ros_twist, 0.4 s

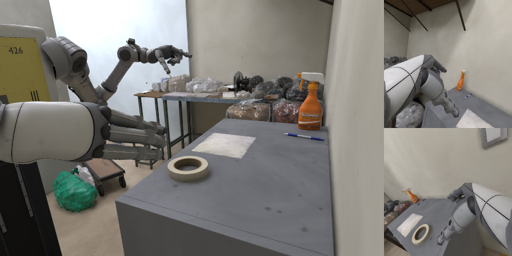R 591 -83 1107, -11 86 -50, 98 17 8, 104, tips 9 -10 133, 25 112 135, 7 113 135, -11 113 131. L 331 543 1183, 85 -17 -50, -41 -82 -41, 73, tips 9 10 133, 17 -111 135, 6 -47 85, -12 -44 73. Camera 848 -335 1224, -45 84 -30, 89 46 -5

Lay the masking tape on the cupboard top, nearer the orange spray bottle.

right_twist: {linear: {x: 0.000, y: 0.000, z: 0.000}, angular: {x: 0.00, y: 0.00, z: 0.00}}
right_gripper: {position: 0.096}
right_thumb: {thumb_x: 0.010, thumb_y: 0.068, thumb_z: 0.012}
right_index: {index_x: 0.003, index_y: 0.040, index_z: -0.017}
right_middle: {middle_x: 0.000, middle_y: 0.025, middle_z: -0.003}
right_ring: {ring_x: 0.000, ring_y: 0.010, ring_z: -0.002}
left_twist: {linear: {x: 0.000, y: 0.000, z: 0.000}, angular: {x: 0.00, y: 0.00, z: 0.00}}
left_gripper: {position: 0.073}
left_thumb: {thumb_x: 0.000, thumb_y: 0.000, thumb_z: 0.000}
left_index: {index_x: 0.000, index_y: 0.000, index_z: 0.000}
left_middle: {middle_x: -0.001, middle_y: -0.001, middle_z: -0.013}
left_ring: {ring_x: 0.000, ring_y: 0.000, ring_z: 0.000}
